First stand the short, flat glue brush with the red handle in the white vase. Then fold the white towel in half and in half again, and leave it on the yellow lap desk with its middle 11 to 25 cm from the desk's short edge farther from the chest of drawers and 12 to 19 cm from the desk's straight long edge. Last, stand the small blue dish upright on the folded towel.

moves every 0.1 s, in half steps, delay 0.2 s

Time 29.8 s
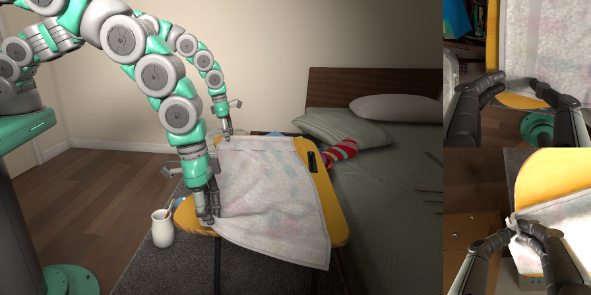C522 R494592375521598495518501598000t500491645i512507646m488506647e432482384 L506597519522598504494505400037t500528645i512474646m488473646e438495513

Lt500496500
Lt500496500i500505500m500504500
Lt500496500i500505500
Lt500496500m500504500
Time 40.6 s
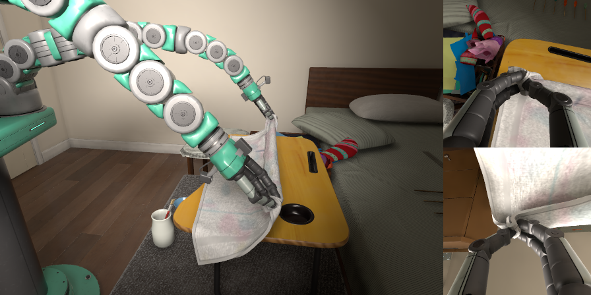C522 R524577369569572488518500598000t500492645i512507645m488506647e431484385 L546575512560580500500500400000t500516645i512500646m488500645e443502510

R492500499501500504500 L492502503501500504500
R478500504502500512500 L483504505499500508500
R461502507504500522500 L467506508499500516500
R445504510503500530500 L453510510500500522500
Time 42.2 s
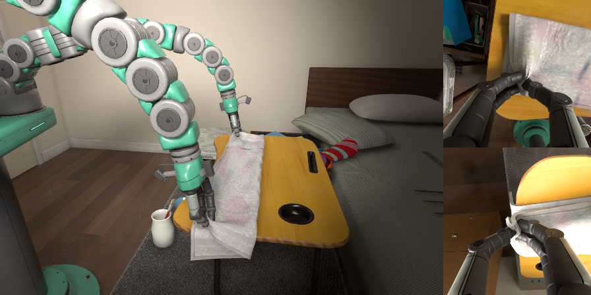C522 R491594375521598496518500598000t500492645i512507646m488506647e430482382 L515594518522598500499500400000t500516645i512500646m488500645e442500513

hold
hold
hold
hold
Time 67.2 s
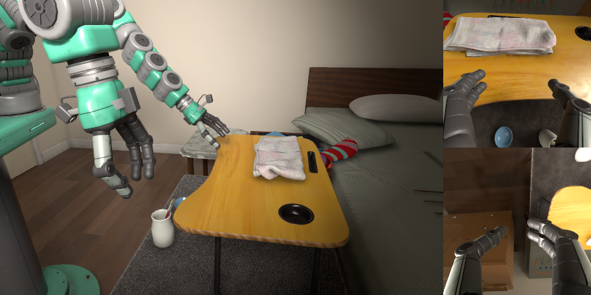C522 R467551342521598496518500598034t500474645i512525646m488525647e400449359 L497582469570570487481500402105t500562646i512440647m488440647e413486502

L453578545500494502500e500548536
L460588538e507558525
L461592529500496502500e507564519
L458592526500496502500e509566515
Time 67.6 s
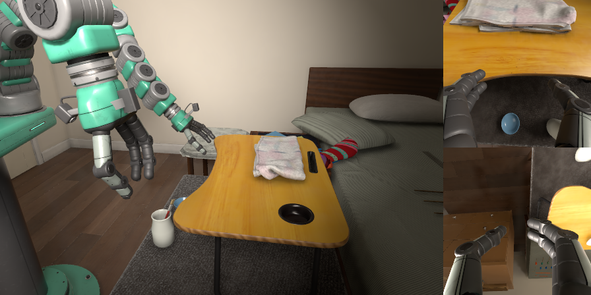C522 R467551342521598496518500598034t500474645i512525646m488525647e400449359 L485593480571570490485500401105t500562646i512440647m488440647e408495516

L453592521e508568511
L448588515500498500500e506568509
L443590510e507572503
L443588508e501574504
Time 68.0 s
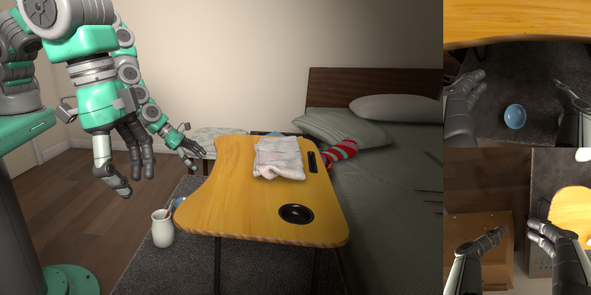C522 R467551342521598496518500598034t500474645i512525646m488525647e400449359 L476612485571570491488500401105t500562646i512440647m488440647e409510520

L445584508
L450572503
L460558503
L472540503
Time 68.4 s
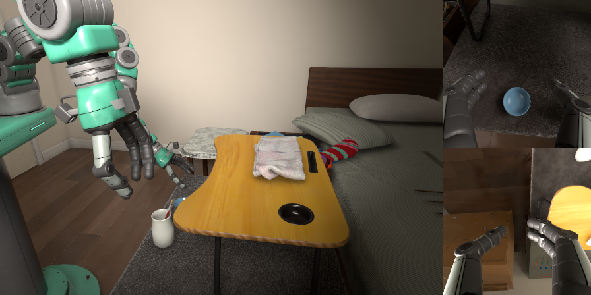C522 R467551342521598496518500598034t500474645i512525646m488525647e400449359 L464631487571570492488500401105t500562646i512440647m488440647e409526521

L482524503
L492512501
hold
hold
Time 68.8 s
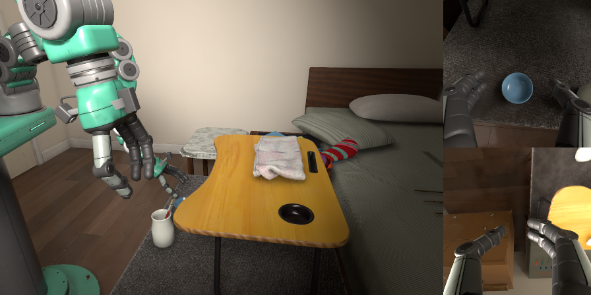C522 R467551342521598496518500598034t500474645i512525646m488525647e400449359 L457640488571570492488500401105t500562646i512440647m488440647e408535522

hold
L502508500
L502520500
L504536499e515522473
L506546499t500496500i500502500m500502500e525528459
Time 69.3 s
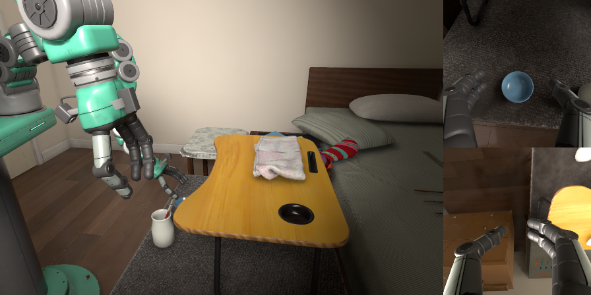C522 R467551342521598496518500598034t500474645i512525646m488525647e400449359 L457641488571570492488500401105t500562646i512440647m488440647e408536521

L508550497t500494500i500504500m500504500
L510548498500500502500t500495500i500504500m500504500
L512540498t500499500i500501500m500501500
L509530496t500490501i500508501m500508501
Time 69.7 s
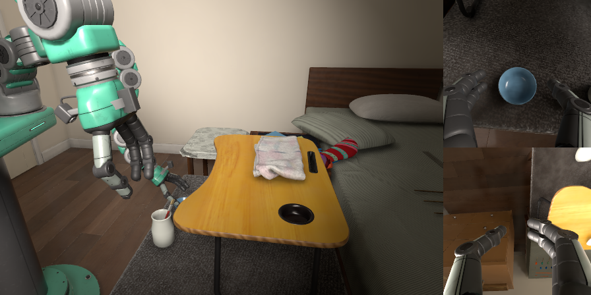C522 R467551342521598496518500598034t500474645i512525646m488525647e400449359 L459650487571570491488500401101t500559646i512441647m488441647e412542514

L506522499t500499500i500502500m500502500
L504514499t500493501i500507501m500507501
Lt500504499i500498499m500498499
hold
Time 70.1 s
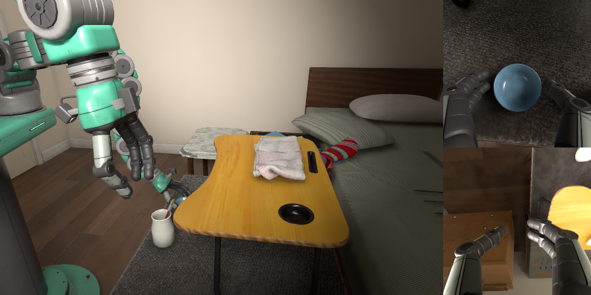C522 R467551342521598496518500598034t500474645i512525646m488525647e400449359 L461657487570571491488500401088t500552646i512447647m488447647e413547509

hold
hold
Lt500496500i500503500m500503500
Lt500493500i500506500m500506500
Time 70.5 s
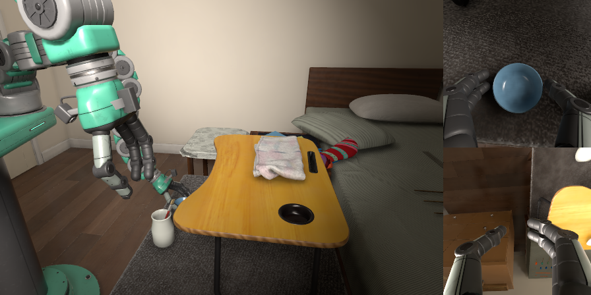C522 R467551342521598496518500598034t500474645i512525646m488525647e400449359 L461658487570571492488500401094t500556645i512445646m488445646e414547508

Lt500494500
Li500506500m500506500
Li500505500m500506500
Li500506500m500506500
Lt500498500i500505500m500505500
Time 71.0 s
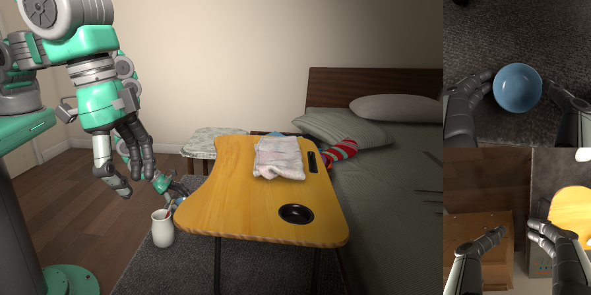C522 R467551342521598496518500598034t500474645i512525646m488525647e400449359 L461658487570571492488500401082t500550645i512451646m488451646e414547508

Lt500497500i500505500m500505500
Lt500496500i500505500m500505500
Lt500496500i500505500m500505500
Lt500501500i500501500m500505500
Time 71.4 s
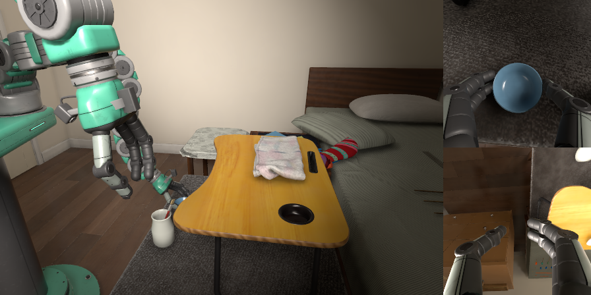C522 R467551342521598496518500598034t500474645i512525646m488525647e400449359 L461658487570571492488500401076t500549645i512456646m488456646e414547508

Lm500505500
Lt500497500i500502500m500501500
Lt500492500i500504500m500502500
Lt500491500i500505500m500503500
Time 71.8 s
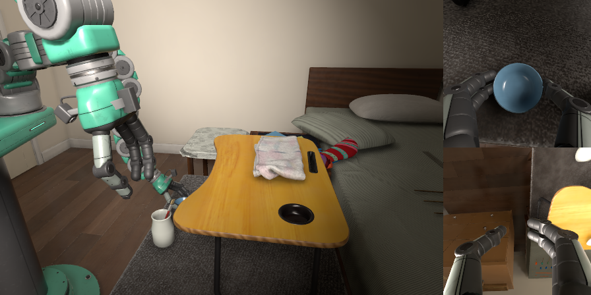C522 R467551342521598496518500598034t500474645i512525646m488525647e400449359 L461658487570571492488500401072t500549645i512458646m488461647e414547508

Li500505500m500504500
Li500506500m500505500
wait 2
L500498500
L500492500
L502482500
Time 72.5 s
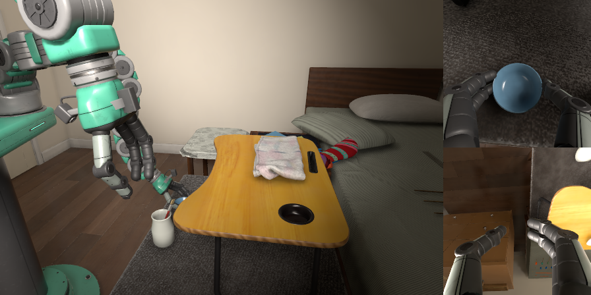C522 R467551342521598496518500598034t500474645i512525646m488525647e400449359 L461658487570571492488500401069t500546645i512459647m488461647e414547508

L506472501
L514460501
L522450498
L532440496
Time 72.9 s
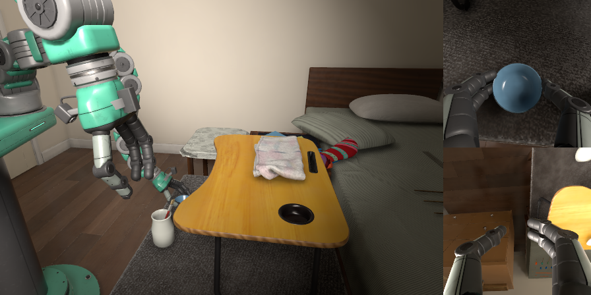C522 R467551342521598496518500598034t500474645i512525646m488525647e400449359 L461655487570571492488500401069t500546645i512459647m488461647e413544510

L538434497
L540432497
L541430493
L540432495
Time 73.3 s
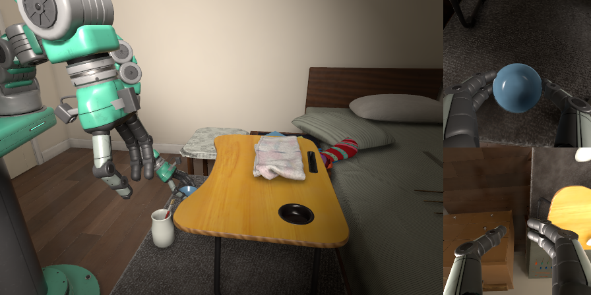C522 R467551342521598496518500598034t500474645i512525646m488525647e400449359 L467643486570571492488500401069t500546645i512459647m488461647e414533513

L540428495
L534422496
L526418497
L516408499
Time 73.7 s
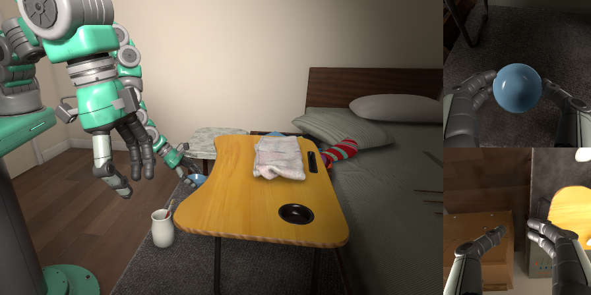C522 R467551342521598496518500598034t500474645i512525646m488525647e400449359 L476628485570571492488500401069t500546645i512459647m488461647e415520513

L508402499500500498500
L508400499
L514402498
L528404495
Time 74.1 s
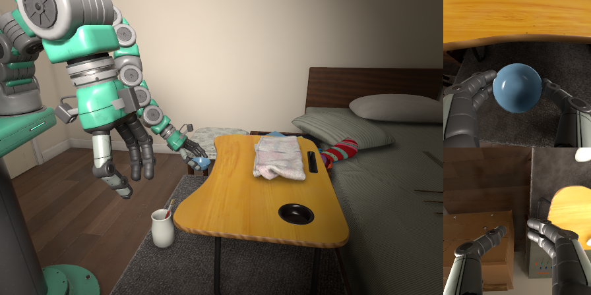C522 R467551342521598496518500598034t500474645i512525646m488525647e400449359 L479608485570570492488500401069t500546645i512459647m488461647e413503514

L540410495
L555424490
L573440489
L587460488
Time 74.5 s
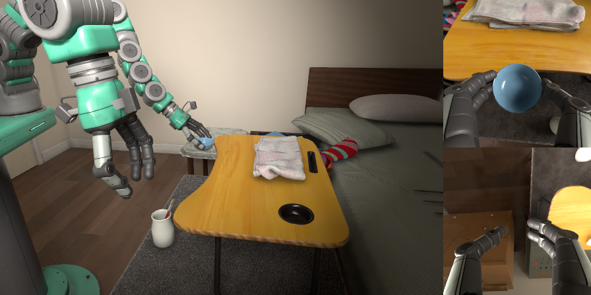C522 R467551342521598496518500598034t500474645i512525646m488525647e400449359 L484589484570571492488500401069t500546645i512459647m488461647e411485510

L593478487
L599490486
L599498488
L575502489
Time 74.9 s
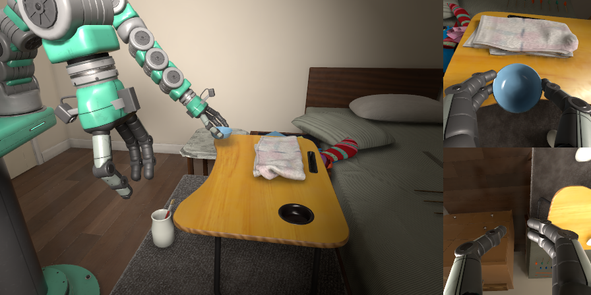C522 R467551342521598496518500598034t500474645i512525646m488525647e400449359 L502579482570571491488500401069t500546645i512459647m488461647e417479500

L548506493
L538498499
L536500498
L536502496
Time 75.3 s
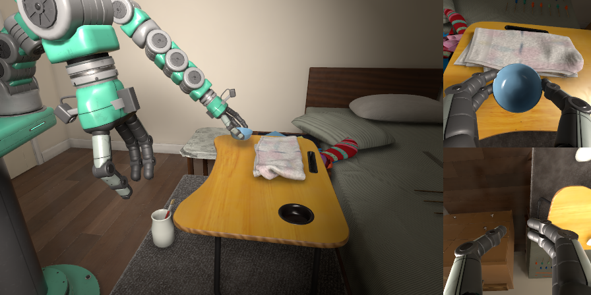C522 R467551342521598496518500598034t500474645i512525646m488525647e400449359 L518579479570571492488500401069t500546645i512459647m488461647e426484491

L537504493
L547506490498502500500
L558504485
L563506489
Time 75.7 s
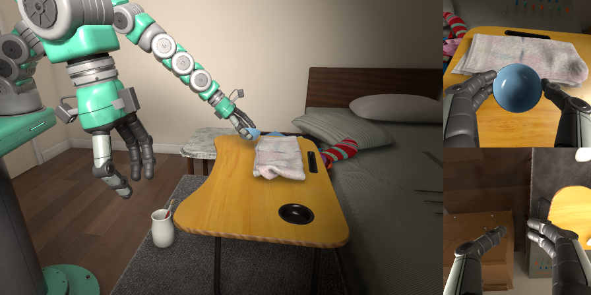C522 R467551342521598496518500598034t500474645i512525646m488525647e400449359 L525580479570571492488500401069t500546645i512459647m488461647e428490488

L565510488
L571506489
L562512493
L548506495
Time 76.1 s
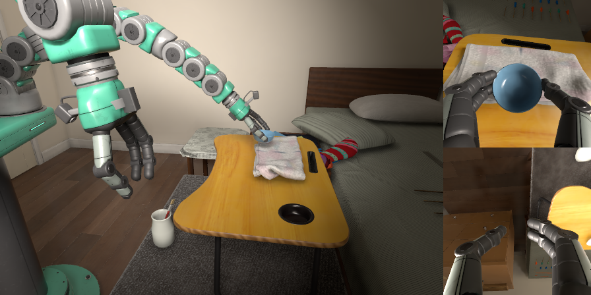C522 R467551343521598496518500598034t500474645i512525646m488525647e400449359 L538580476570571491488500401069t500546645i512459647m488461647e436498491

L526506497
L510500498
hold
hold
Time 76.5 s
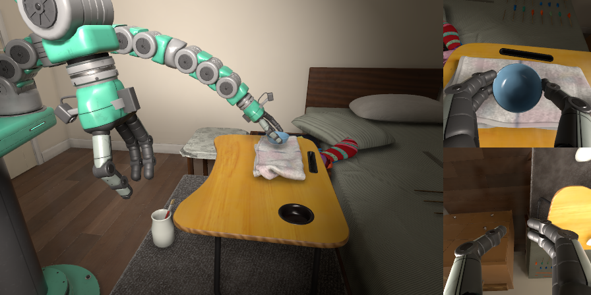C522 R467551342521598496518500598034t500474645i512525646m488525647e400449359 L548582475570571491488499401069t500546645i512459647m488461647e442509492

hold
hold
L502506500
L504514499
L506524499502500500500
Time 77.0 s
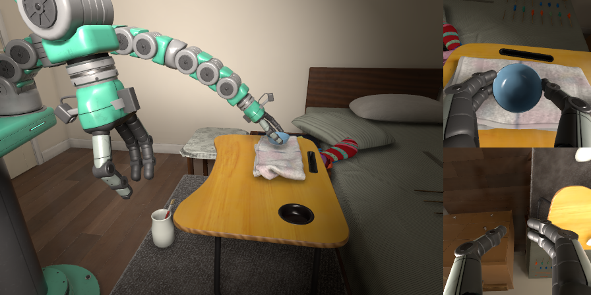C522 R467551342521598496518500598034t500474645i512525646m488525647e400449359 L548582475570571491487499401069t500546645i512459647m488461647e442509492

L508530499
L508528499
L506524501
L502518500
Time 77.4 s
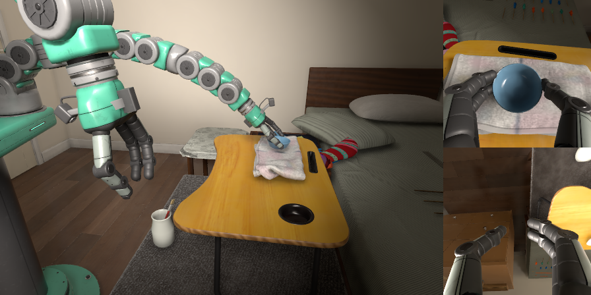C522 R467551342521598496518500598034t500474645i512525646m488525647e400449359 L549587474570571491487500401069t500546645i512459647m488461647e443514491

L500512500
hold
hold
hold
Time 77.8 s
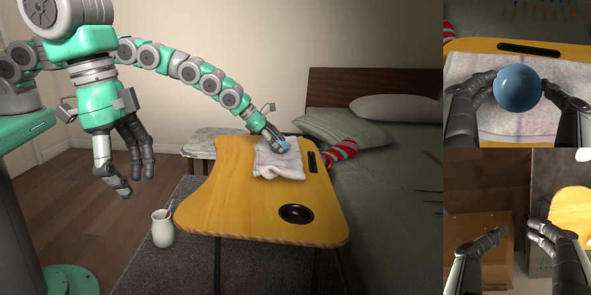C522 R467551342521598496518500598034t500474645i512525646m488525647e400449359 L550590475570570491487500401069t500546645i512459647m488461647e444517491

L500502498
Lt500495500i500504500m500504499
Lt500498500i500501500m500501500
Lt500501500i500499500m500499500
Lt500502500i500499500m500499500
Lt500502500i500498500m500498500
Lt500503500i500498500m500497500
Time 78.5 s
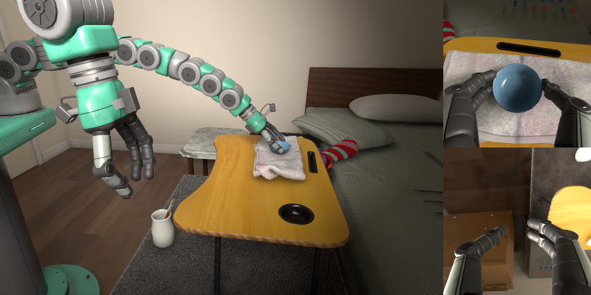C522 R467551342521598496518500598034t500474645i512525646m488525647e400449359 L550591474570570491487500401071t500547645i512458647m488460647e444518491

Lt500505500i500493500m500493500
Lt500510500i500488500m500486500
Lt500508500i500489500
Lt500505500
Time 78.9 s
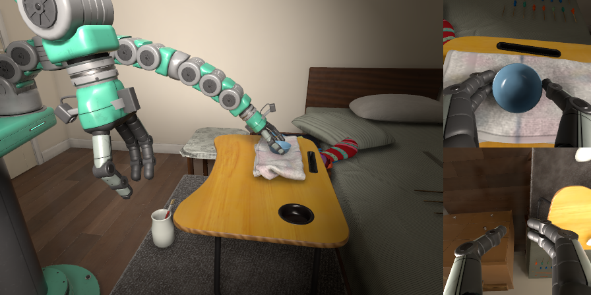C522 R467551342521598496518500598034t500474645i512525646m488525647e400449359 L550591474570571491487500401080t500551645i512454647m488455647e444518491

Lt500501500
hold
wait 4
L498496500
L494490501
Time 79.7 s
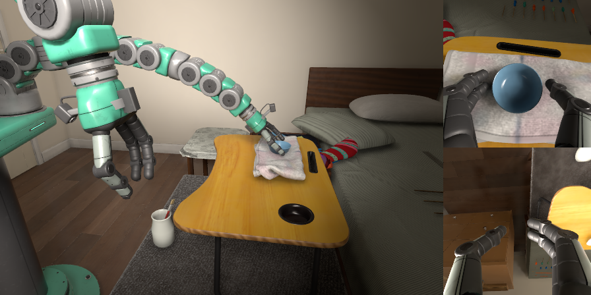C522 R467551342521598496518500598034t500474645i512525646m488525647e400449359 L550591474570571491487500401095t500557646i512445647m488445647e444518491

L488480502
L486472502
L484462503
L480460504
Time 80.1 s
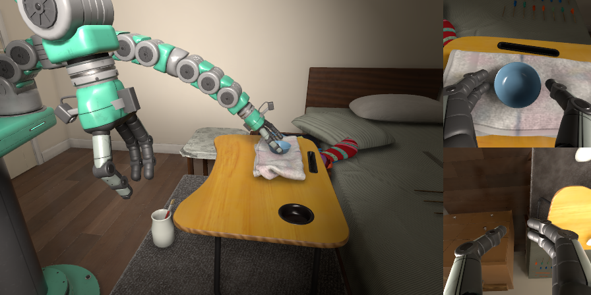C522 R467551342521598496518500598034t500474645i512525646m488525647e400449359 L548588475570571491488500401095t500557646i512445647m488445647e443515491

L474458503500500502500
L469454506501500504500
L455454508501500506500
L441452509502500510500
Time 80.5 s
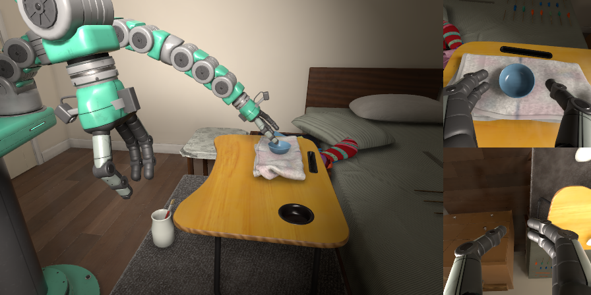C522 R467551342521598496518500598034t500474645i512525646m488525647e400449359 L544579475570570491487500401095t500557646i512445647m488445647e440504491

L426444507502500514500
L416442509501500516500
L408442510501500518500
L408440510502500520500
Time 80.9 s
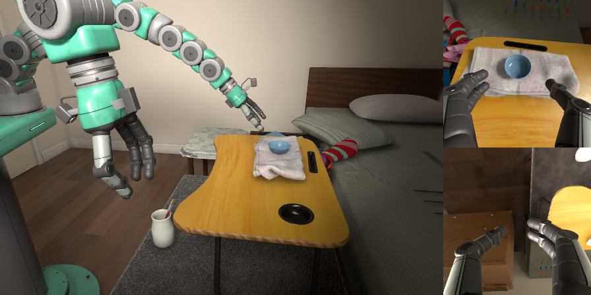C522 R467551342521598496518500598034t500474645i512525646m488525647e400449359 L530569477566575492488501401095t500557646i512445647m488445647e432487490

L416448509504500520500
L430454508503500516500
L450468505502500512500
L468478502499500508500
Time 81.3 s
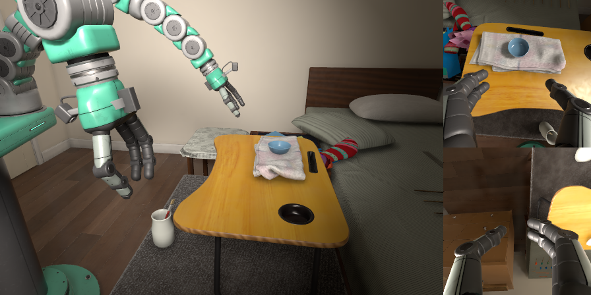C522 R467551342521598496518500598034t500474645i512525646m488525647e400449359 L511558480557582493488500401095t500557646i512445647m488445647e420468489

L484492501501500506500
hold
hold
hold
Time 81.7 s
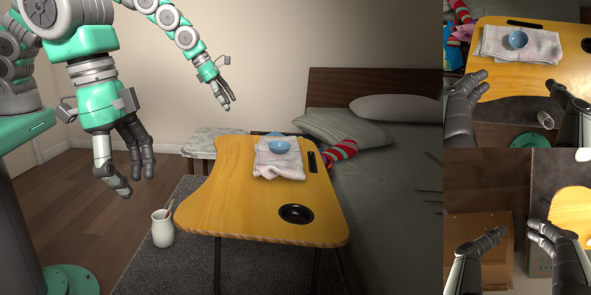C522 R467551342521598496518500598034t500474645i512525646m488525647e400449359 L505554480553585494488500401095t500557646i512445647m488445647e415461489

hold
hold
hold
hold
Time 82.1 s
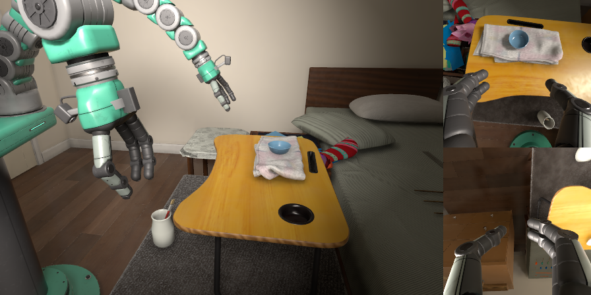C522 R467551342521598496518500598034t500474645i512525646m488525647e400449359 L505554480552585494488501401095t500557646i512445647m488445647e415462488

hold
hold
hold
hold
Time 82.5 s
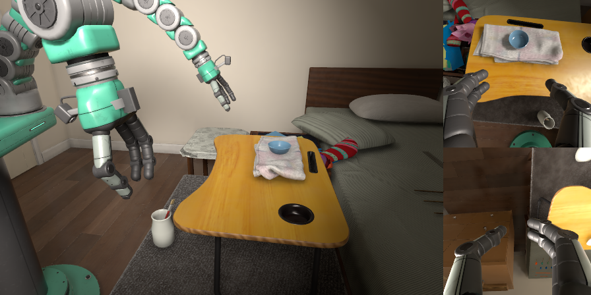C522 R467551342521598496518500598034t500474645i512525646m488525647e400449359 L505554480552585494488501401095t500557646i512445647m488445647e415462488

done
